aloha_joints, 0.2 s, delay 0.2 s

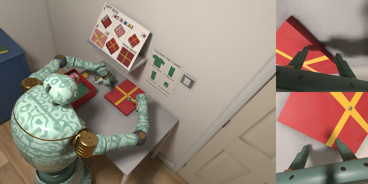R joints 81 32 -72 76 97 -82 -73, 650 -156 831, 26 28 -92, 63 68 38, 70. L joints 92 31 -93 79 -113 63 -17, 641 113 826, 28 -34 -90, 75 66 -2, 70. Torso joints 239. Base. Camera -160 -599 2097, 56 32 -77, 65 -74 16
[1.608, 0.543, -1.626, 1.379, -1.974, 1.099, -0.294, 0.64, 1.409, 0.556, -1.248, 1.331, 1.686, -1.437, -1.269, 0.64, 0.239, 0.000, 0.000, 0.000]

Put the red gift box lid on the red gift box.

[1.579, 0.512, -1.587, 1.344, -2.025, 1.074, -0.042, 0.64, 1.383, 0.536, -1.213, 1.310, 1.642, -1.375, -1.564, 0.64, 0.239, 0.000, 0.000, 0.000]
